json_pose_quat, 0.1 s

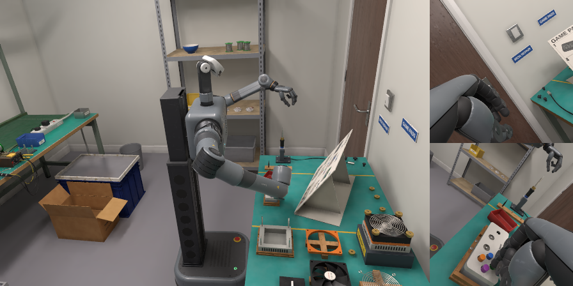R 365 -214 62, -4 15 -99, 9 99 14, 0, tips 24 44 81, 23 47 124, 6 44 75, -13 40 67. L 498 421 270, 37 -22 -90, -86 28 -43, 13, tips 17 -32 124, 25 -62 125, 6 -62 125, -13 -40 67. Base. Camera 279 -1417 910, -13 89 -44, 99 11 -8
{"right": {"position": [0.365, -0.214, 0.062], "rotation": [0.024, -0.042, -0.996, -0.073], "gripper": 0.000, "thumb": [0.024, 0.044, 0.081], "index": [0.023, 0.047, 0.124], "middle": [0.006, 0.044, 0.075], "ring": [-0.013, 0.040, 0.067]}, "left": {"position": [0.498, 0.421, 0.270], "rotation": [0.091, -0.565, 0.794, -0.204], "gripper": 0.013, "thumb": [0.017, -0.032, 0.124], "index": [0.025, -0.062, 0.125], "middle": [0.006, -0.062, 0.125], "ring": [-0.013, -0.040, 0.067]}, "base": [0.000, 0.000, 0.000]}

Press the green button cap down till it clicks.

{"right": {"position": [0.365, -0.216, 0.047], "rotation": [0.024, -0.043, -0.996, -0.070], "index": [0.023, 0.047, 0.125], "middle": [0.006, 0.044, 0.076]}, "left": {"position": [0.499, 0.420, 0.269], "rotation": [0.090, -0.565, 0.794, -0.203], "index": [0.024, -0.061, 0.124], "middle": [0.006, -0.061, 0.124]}}
